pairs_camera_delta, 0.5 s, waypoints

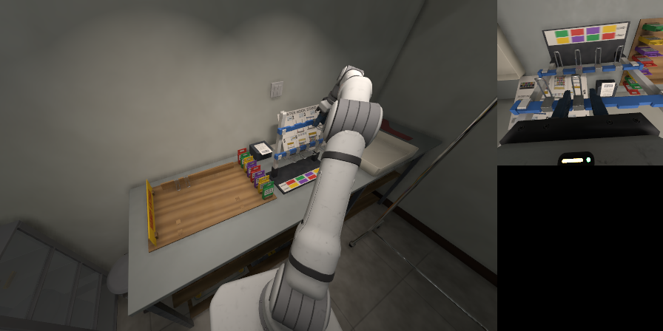R 345 -207 802, -13 52 85, -88 33 -33, 36. Base. Head -14 41. Camera 715, 0 -75 -66

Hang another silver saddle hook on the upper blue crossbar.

position x=-87 y=+41 z=-58 rotation rx=+0.3 ry=+0.0 rz=-0.1 grip=+3 | base forward=+1 left=+0 turn_left=+0.0
